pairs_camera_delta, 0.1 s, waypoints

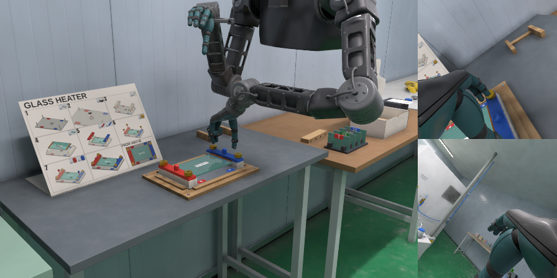R -19 -293 1201, -11 89 -45, -10 -46 -88, 96, tips 15 -12 123, 21 106 124, 4 106 125, -13 107 122. L 52 10 1424, 0 95 31, 71 22 -66, 73, tips 15 -3 125, 24 -92 125, 6 -89 125, -10 -40 66. Base. Camera 546, 0 -95 -31

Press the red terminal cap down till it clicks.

R: position x=+0 y=-1 z=+0 rotation rx=+0.0 ry=+0.3 rz=+0.3 | L: position x=+11 y=-63 z=-23 rotation rx=+0.0 ry=-0.3 rz=-0.5 grip=-2 thumb thumb_x=+0 thumb_y=-1 thumb_z=+0 index index_x=+0 index_y=+2 index_z=+0 middle middle_x=+0 middle_y=+0 middle_z=+0 ring ring_x=+0 ring_y=+0 ring_z=-1 | base forward=+0 left=+0 turn_left=+0.0
